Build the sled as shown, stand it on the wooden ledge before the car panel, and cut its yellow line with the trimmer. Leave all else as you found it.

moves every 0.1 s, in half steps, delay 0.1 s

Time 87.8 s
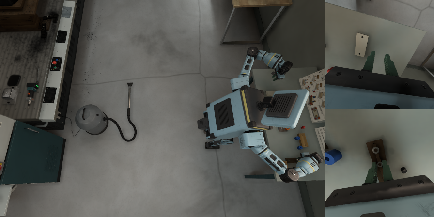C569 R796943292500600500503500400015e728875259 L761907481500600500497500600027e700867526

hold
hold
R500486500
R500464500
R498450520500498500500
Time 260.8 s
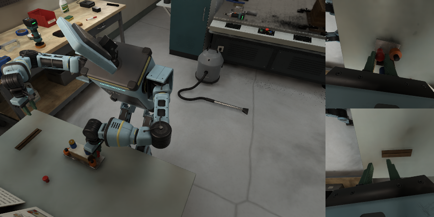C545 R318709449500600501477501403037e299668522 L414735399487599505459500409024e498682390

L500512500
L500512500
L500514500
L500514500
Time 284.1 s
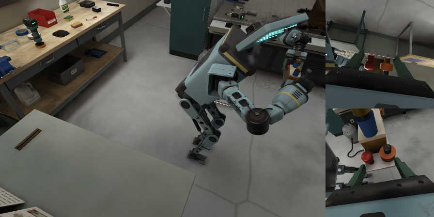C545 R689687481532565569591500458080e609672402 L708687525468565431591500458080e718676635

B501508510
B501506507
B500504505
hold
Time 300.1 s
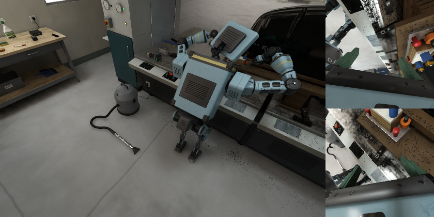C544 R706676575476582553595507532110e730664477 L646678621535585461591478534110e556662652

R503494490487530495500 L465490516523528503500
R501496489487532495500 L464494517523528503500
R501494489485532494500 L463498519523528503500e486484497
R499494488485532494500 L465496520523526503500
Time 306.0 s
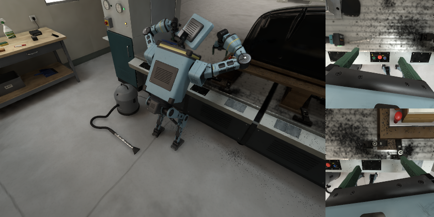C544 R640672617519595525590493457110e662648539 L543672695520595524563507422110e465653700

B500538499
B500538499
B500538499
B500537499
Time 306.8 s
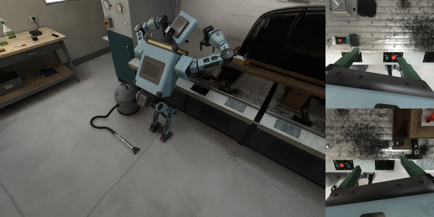C544 R615672637519595524590493456110e636648559 L518672716520595524562507422110e440653722

B500531499
B500529499
B500527499
B500526499
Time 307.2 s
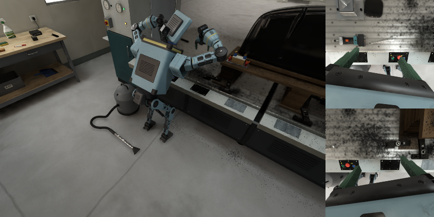C544 R604672645519595524589493456110e625648567 L508672724520595524562507422110e429653730

B500525499
B501523499
B501520499
B500518499
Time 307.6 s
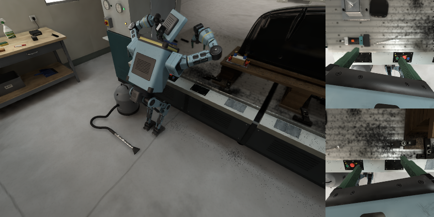C544 R596672652520595524589493455110e616648573 L499672731520595524562507422110e421653738

B500516499
B500514500
B500512500
B500510500
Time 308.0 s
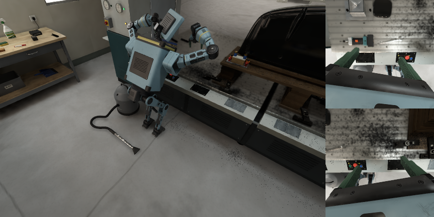C544 R591672656520595524589493455110e611648578 L494672736520595524561507421110e416653742

B500508500
B500506500
hold
hold
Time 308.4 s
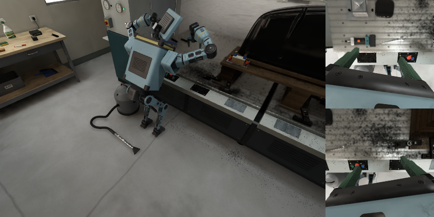C544 R588672659520595524589493455110e608648580 L491672738520595524561507421110e413653745

hold
L498516508500484500478
L494532517498470499500
L492536520498464499500
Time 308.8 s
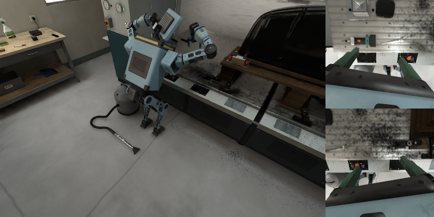C544 R588672659520595524589493455110e608648580 L491674739519595525565507424109e413653745

L492534520498464499500
L493536519498464499500
L491536518498464499500
L491536518501466498500
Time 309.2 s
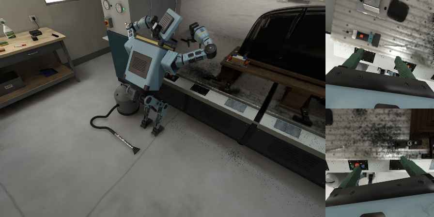C544 R588672659520595524589493455110e608648580 L490682743512595528583505445088e413656746

L493536519501466498500
L493536519498464499500e499508502
L491536518498464499500e497506501
L492536516498464499500
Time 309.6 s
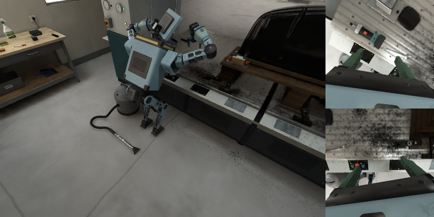C544 R588672659520595524589493455110e608648580 L488690748505595530595504470088e412659746

L492536516498464499500
L492536516498466499500
L494536517499466497500
L493544519499464497500
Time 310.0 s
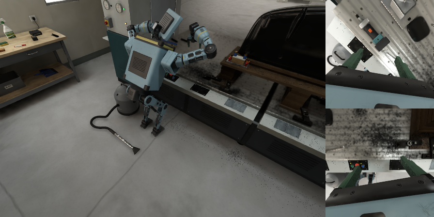C544 R588672659520595524589493455110e608648580 L486698751498596529600503497088e413661747

L491552522500464500500
L491556522500464500500
L491558522501464498500
L489558521501466498500e496518503
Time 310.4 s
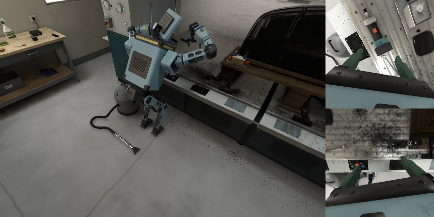C544 R588672659520595524589493455110e608648580 L484709756491596527597503525088e413666748

L489558521499466497500e502516501
L492558520499464497500e499518502
L492560520501464498500
L492558520501466498500
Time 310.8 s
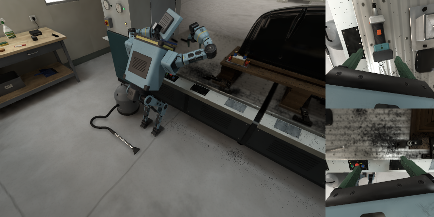C544 R588672659520595524589493455110e608648580 L482722761485596523586501550088e413670748

L492558520499466497500
L492558520501466498500
L493554519501466498500
L496532512501480498500
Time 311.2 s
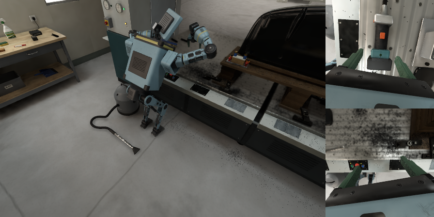C544 R588672659520595524589493455110e608648580 L481735765480596519570500572088e414676749

L498512504
L500500500
L500498500500500500500
L500502500
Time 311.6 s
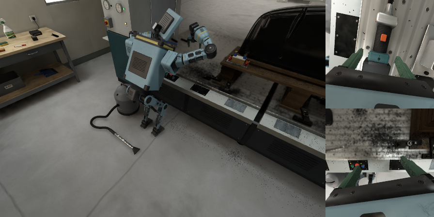C544 R588672659520595524589493455110e608648580 L480739767479596517563500578088e415678749

L503522499
L504542500
L504550502
L502550501
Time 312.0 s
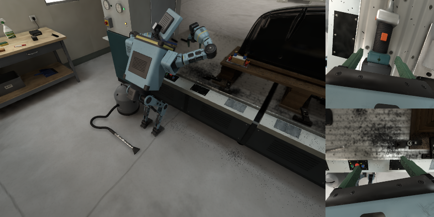C544 R588672659520595524589493455110e608648580 L480744767479596517563500578088e416680749

L500550500
L500548500
L500536500
L500522500e506502501
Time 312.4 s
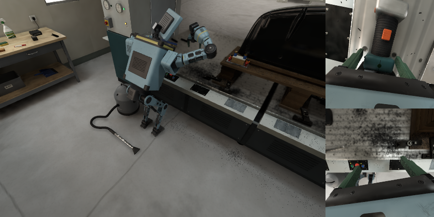C544 R588672659520595524589493455110e608648580 L481755767479596517563500578088e417684749

L500508500
hold
hold
L500500500500500500460
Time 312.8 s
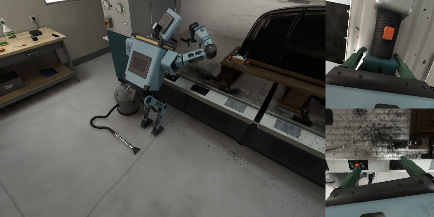C544 R588672659520595524589493455110e608648580 L481758767479596517563500578088e418684749

L500500500500500500460
L500500500500500500460
L500500500500500500460
L500498500500500500490
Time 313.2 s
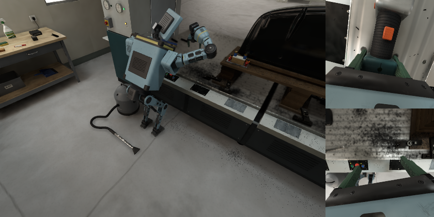C544 R588672659520595524589493455110e608648580 L481758767479596517563500578070e418684749

L500486500500500500490
L500468500500500500490
L503436499
L505410496503502499500
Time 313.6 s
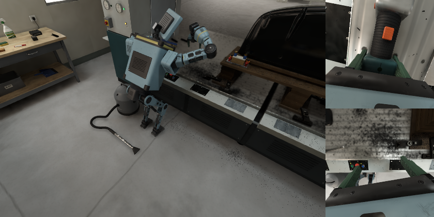C544 R588672659520595524589493455110e608648580 L480754767480597516563501578070e417684749

L512394481502510501500
L519394467502520501500
L527398456502528501500
L527400451502530501500e517460502
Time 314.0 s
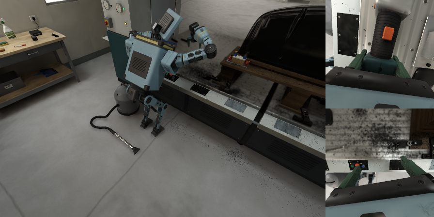C544 R588672659520595524589493455110e608648580 L483734762482597518571500571070e416677749

L528400449502530501500e524454501
L528402449502530501500e529452501
L532406447502530501500e530444498
L532412442504530502500e534438495
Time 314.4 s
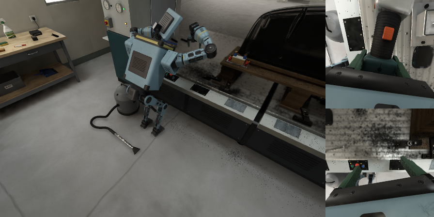C544 R588672659520595524589493455110e608647580 L489714751487597522585500553070e419668749

L530428450504532502500e530434491
L524446458502536501500e519446490
L522458462502536501500e515462492
L522460462504536502500e518474496
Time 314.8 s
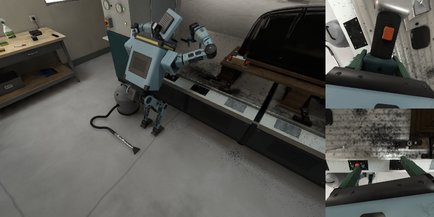C544 R588672659520595524589493455110e608648580 L495701740493597525596500529070e424656748

L523462460502536501500e521478495
L525466461503536499500e521480495
L523468460503536499500e521482495
L524466458503536499500e523480494
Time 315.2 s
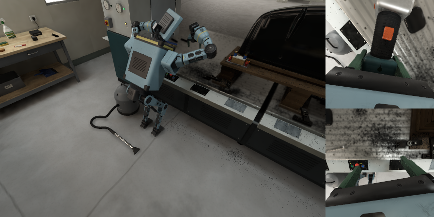C544 R588672659520595524589493455110e608648580 L500695732500596527600500501070e428652747

L524466458503534499500e523480494
L525468456503534499500e524478492
L523470456502536501500e526482493
L523472456504536502500e528484494
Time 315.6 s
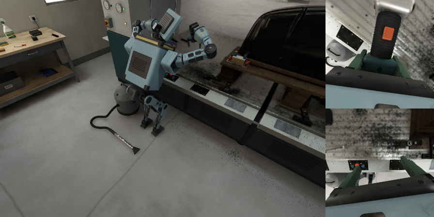C544 R588672659520595524589493455110e608648580 L505689723508596526596500473070e433648746

L523476460503536499500e523486494
L520480461503536499500e518490496
L518484464503536499500e515492497
L517488466503534499500e517496498
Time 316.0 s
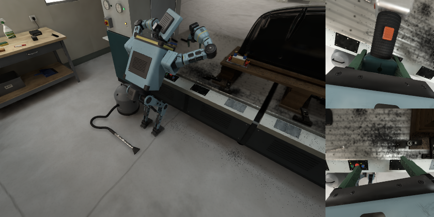C544 R588672659520595524589493455110e608648580 L510686714514596523585500447070e439646744

L517488468501534498500e514498498
L517490468501536498500e514500498
L517492468502536496500e514502498
L517492466502536496500e515498497
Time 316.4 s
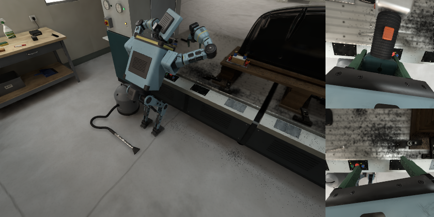C544 R588672659520595524589493455110e608648580 L513685707521596518567500425070e442646744

L517492466503534499500e519500498
L517492466503534499500e519500498
L517494466501536498500e516502499
L515492467501536498500e516504499
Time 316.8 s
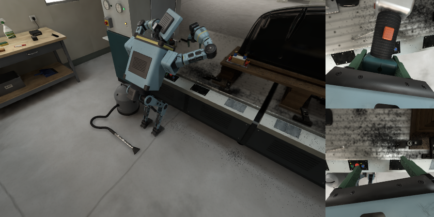C544 R588672659520595524589493455110e608648580 L517685699525596512543500410070e447647744

L515492467502536496500e519506498
L514492469502532496500e520504497
L508494480501518498500e510500498
Le503498499
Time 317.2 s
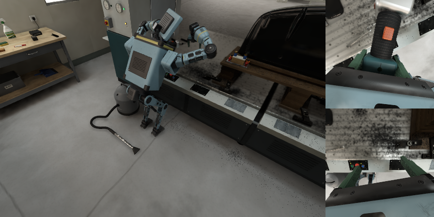C544 R588672659520595524589493455110e608648580 L520685693528596506519500402070e452649743

L500492500
L500492500500500496500
hold
hold
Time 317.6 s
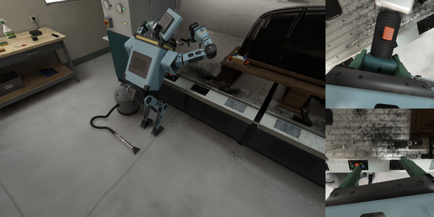C544 R588672659520595524589493455110e608648580 L521685693529596505518500402070e452649743

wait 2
B500498500
B500496500
B500494500
B500493500
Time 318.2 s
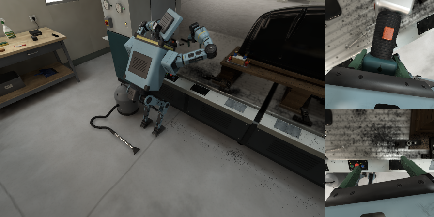C544 R589672658520595524589493455110e608648580 L522685692529596505518500402070e453649743

L498492499 B500491500
B500490500
B500489500
B500487500
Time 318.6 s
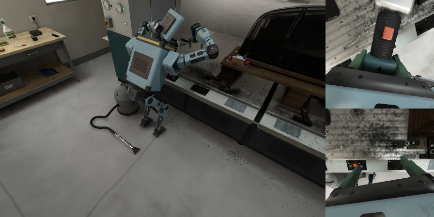C544 R592672656520595524589493455110e611648577 L525685689529596505518500402070e455649741

B500485500
B500484500
L501492498 B500482500
B500481500
